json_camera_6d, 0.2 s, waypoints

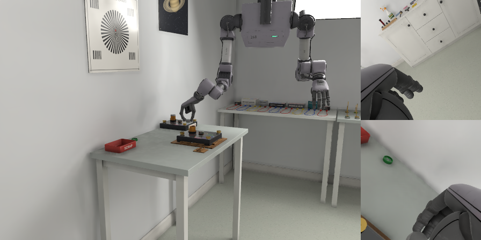R 43 -5 1732, 0 98 20, -92 -8 39, 27, tips 15 24 124, 22 66 125, 5 67 125, -12 43 55, -28 40 51. L 702 -75 1550, 1 98 19, 31 -18 93, 96, tips 15 12 123, 26 -105 124, 5 -107 125, -16 -106 122, -40 -102 103. Base. Camera 434, 0 -98 -19
{"right": {"position": [0.043, -0.005, 1.732], "rotation": [-0.400, 0.178, -0.899, -0.916, -0.083, 0.392], "gripper": 0.027, "thumb": [0.015, 0.024, 0.124], "index": [0.022, 0.066, 0.125], "middle": [0.005, 0.067, 0.125], "ring": [-0.012, 0.043, 0.055], "little": [-0.028, 0.040, 0.051]}, "left": {"position": [0.702, -0.075, 1.550], "rotation": [-0.951, -0.052, 0.304, 0.309, -0.178, 0.934], "gripper": 0.096, "thumb": [0.015, 0.012, 0.123], "index": [0.026, -0.105, 0.124], "middle": [0.005, -0.107, 0.125], "ring": [-0.016, -0.106, 0.122], "little": [-0.040, -0.102, 0.103]}, "base": [0.000, 0.000, 0.000]}

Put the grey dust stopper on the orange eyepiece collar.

{"right": {"position": [0.081, -0.002, 1.705], "rotation": [-0.400, 0.178, -0.899, -0.917, -0.079, 0.392], "gripper": 0.012, "thumb": [0.018, 0.053, 0.115], "index": [0.021, 0.052, 0.121], "middle": [0.005, 0.052, 0.120], "ring": [-0.012, 0.043, 0.055], "little": [-0.027, 0.040, 0.051]}, "left": {"position": [0.702, -0.075, 1.550], "rotation": [-0.951, -0.054, 0.304, 0.309, -0.178, 0.934], "gripper": 0.096, "thumb": [0.015, 0.012, 0.123], "index": [0.026, -0.105, 0.124], "middle": [0.005, -0.107, 0.125], "ring": [-0.016, -0.106, 0.122], "little": [-0.040, -0.102, 0.103]}, "base": [0.000, 0.000, 0.000]}
